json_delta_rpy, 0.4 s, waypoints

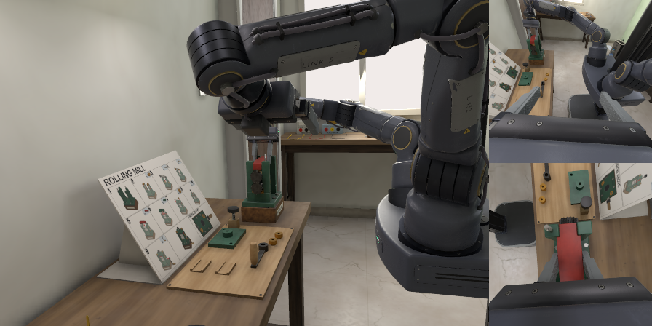R 558 -323 198, 0 38 -92, 100 -1 0, 42. L 358 349 389, -15 -87 -47, -99 16 2, 110. Base. Camera 232 996 459, 28 -94 -19, -96 -27 -5

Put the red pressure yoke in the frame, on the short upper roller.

{"right": {"position": {"x": 0.0, "y": 0.0, "z": -10.0}, "rotation": {"roll": 0.0, "pitch": -0.5, "yaw": 0.0}, "grip": 0.32}, "left": {"position": {"x": 0.1, "y": 0.7, "z": -0.2}, "rotation": {"roll": 0.0, "pitch": -0.1, "yaw": 0.0}}, "base": {"forward": -0.1, "left": -0.1, "turn_left": 0.0}}
